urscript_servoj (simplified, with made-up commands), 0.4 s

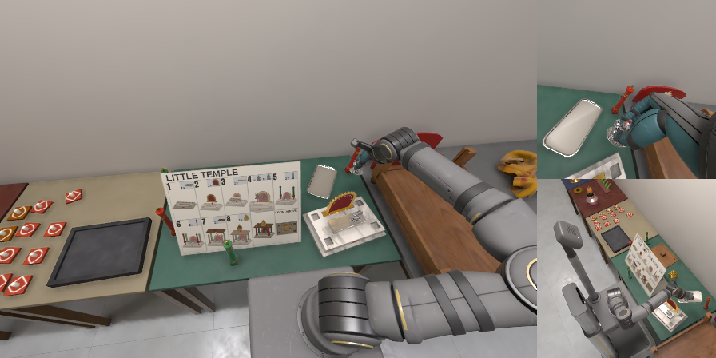R joints 104 59 96 116 -80 52 64, 458 -199 190, 10 26 -96, 78 -62 -9, 8, tips 12 27 104, 18 46 106, 4 49 105. Torso joints 505. Base. Camera 15 149 712, 62 -7 -78, -12 -99 0
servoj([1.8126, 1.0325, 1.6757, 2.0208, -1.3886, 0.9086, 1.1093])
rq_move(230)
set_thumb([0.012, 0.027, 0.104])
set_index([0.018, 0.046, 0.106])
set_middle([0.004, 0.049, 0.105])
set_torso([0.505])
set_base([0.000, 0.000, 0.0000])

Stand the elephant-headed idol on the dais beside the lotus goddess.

servoj([2.1168, 1.2888, 1.8529, 2.2393, -1.2052, 0.9834, 0.6027])
rq_move(255)
set_thumb([0.014, 0.038, 0.101])
set_index([0.017, 0.038, 0.103])
set_middle([0.004, 0.046, 0.104])
set_base([0.000, 0.000, -0.0003])
